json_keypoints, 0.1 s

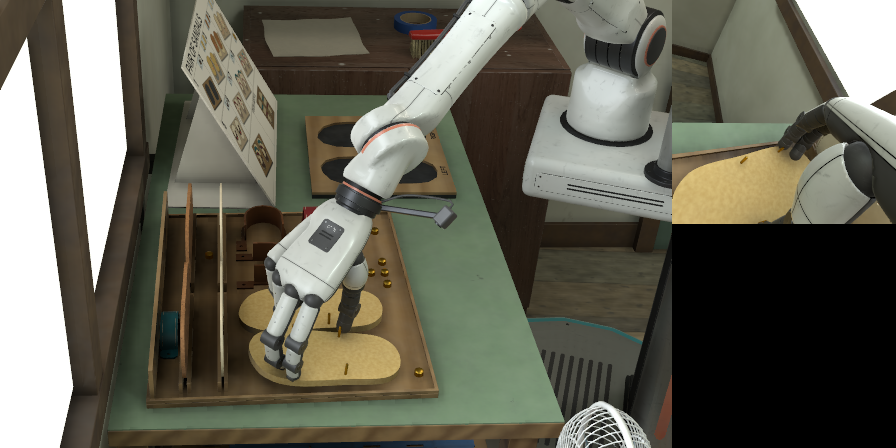R 388 747 50, 8 -3 -100, 37 93 1, 98, tips 21 5 177, 33 127 178, 9 123 177, -14 59 83, -31 58 75. Base. Camera 86 1765 923, 23 -81 -54, -96 -29 4
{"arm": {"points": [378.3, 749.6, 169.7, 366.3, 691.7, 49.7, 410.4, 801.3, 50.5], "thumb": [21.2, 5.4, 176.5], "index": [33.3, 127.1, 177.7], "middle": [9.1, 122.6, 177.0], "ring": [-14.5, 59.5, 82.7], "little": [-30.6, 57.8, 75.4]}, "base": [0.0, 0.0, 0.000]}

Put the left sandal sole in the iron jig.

{"arm": {"points": [379.9, 740.9, 201.1, 370.5, 689.9, 81.3, 409.1, 785.3, 81.9], "thumb": [21.4, 10.4, 176.7], "index": [33.2, 122.8, 177.9], "middle": [9.1, 122.7, 177.0], "ring": [-14.8, 60.0, 82.2], "little": [-29.9, 57.6, 76.0]}}
